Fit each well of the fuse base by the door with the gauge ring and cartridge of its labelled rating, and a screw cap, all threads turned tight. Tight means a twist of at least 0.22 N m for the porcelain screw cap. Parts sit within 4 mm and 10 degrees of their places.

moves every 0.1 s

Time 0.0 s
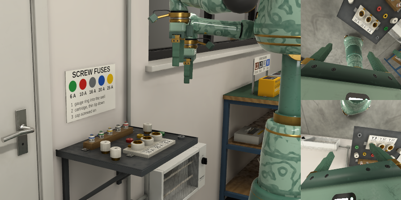C512 R538567647500600499482499402110e611511649 L522541575499600501518500598110e557490511

hold
hold
Re500500509
hold
hold
L501499500
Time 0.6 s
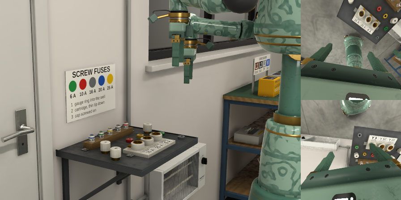C512 R538567647500600500482500402110e611511651 L522541575500600500518500598110e557490511

hold
hold
hold
hold
B502503500
B506508500
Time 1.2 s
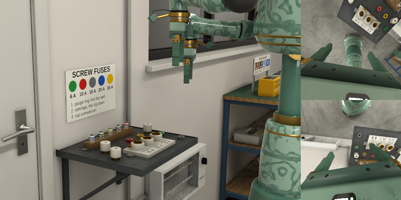C512 R538567647500600499482499402110e610511651 L522541574499600500518500598110e557490511

B509513500
B512518500
B516523500
R500499499 B519527500
B521531499
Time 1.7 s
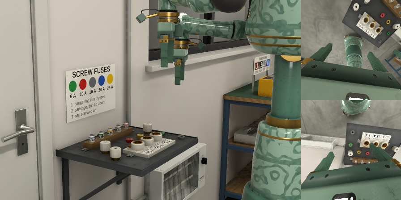C512 R527566637500600499482499402110e601511642 L512541564499600500518500598110e548490502

B523534499
B526538500
B528540500
B529542500
B529543499
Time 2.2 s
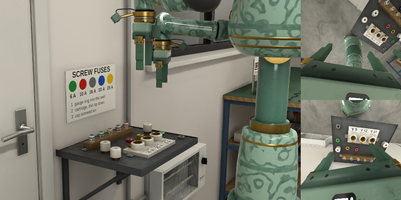C512 R511566621500600500481500402110e584511625 L496541548499600501518500598110e530490485

B530543499
B530543500
B530543500
B529543500
B529541499
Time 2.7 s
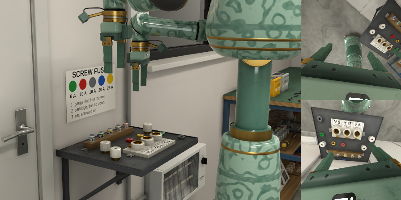C512 R489567599500600500481500402110e564511605 L474541527500600500518500598110e510490465

B527538500
B525535500
B522533500
B519529499
B517525500
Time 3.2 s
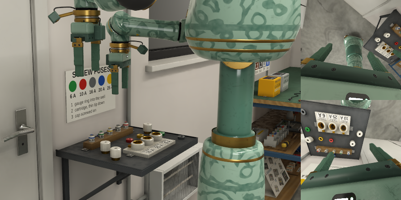C512 R474567584500600500481500402110e548511589 L458541512500600501519499598110e494490450

B514520500
B511515500
B507510500
B504505500
hold
